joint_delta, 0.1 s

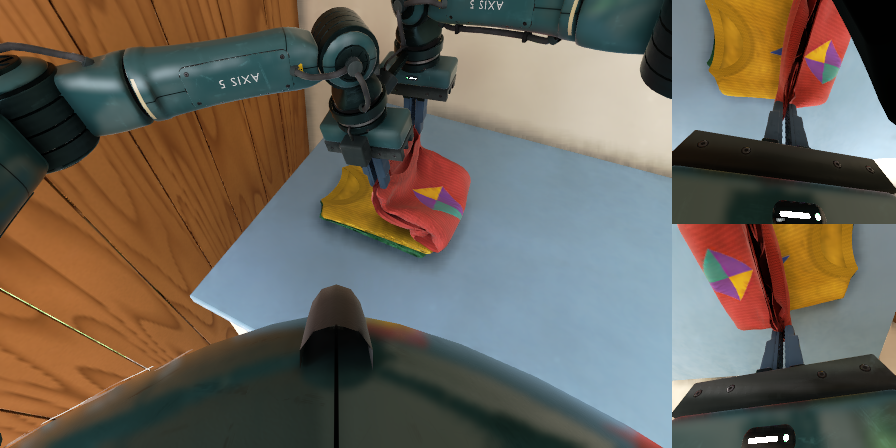R joints 102 13 -116 56 -76 82 68, 602 -143 941, 4 -16 -99, 47 87 -12, 5. L joints 86 13 -85 89 -94 77 -131, 466 -67 940, 8 -29 -96, -46 -86 22, 6. Torso joints 365. Base. Head 0 52. Camera 105 0 1286, 62 0 -79, 0 -100 0

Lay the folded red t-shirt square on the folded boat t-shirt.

R482478499477492483506495 L490518488509481487496499 B500500500 E501500
